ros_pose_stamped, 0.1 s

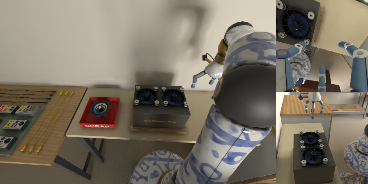R 446 -155 307, 0 0 -100, -22 -97 0, 100, tips 0 -58 147, 50 29 147, -50 29 147. Base. Camera 20 155 712, 69 4 -73, 5 -100 0
pose: {position: {x: 0.4460, y: -0.1549, z: 0.3068}, orientation: {x: -0.994, y: 0.112, z: -0.001, w: 0.001}}
gripper: {position: 0.0998}
thumb: {thumb_x: 0.0000, thumb_y: -0.0580, thumb_z: 0.1468}
index: {index_x: 0.0502, index_y: 0.0290, index_z: 0.1467}
middle: {middle_x: -0.0501, middle_y: 0.0288, middle_z: 0.1468}
base: {forward: 0.0000, left: 0.0000, turn_left: 0.000}

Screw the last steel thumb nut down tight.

finished: true
